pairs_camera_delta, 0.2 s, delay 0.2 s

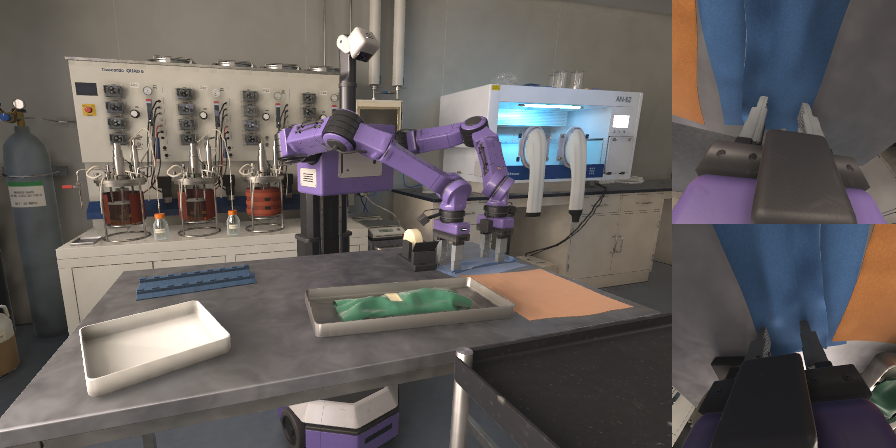R 320 111 1033, 1 98 20, 42 18 -89, 44. L 473 96 1105, 0 98 19, -43 -17 89, 45. Base. Camera 330, 0 -98 -20

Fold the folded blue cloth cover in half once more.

R: position x=+3 y=+4 z=-6 grip=+12 | L: position x=+4 y=+3 z=-6 grip=+11 | base forward=+0 left=+0 turn_left=+0.0
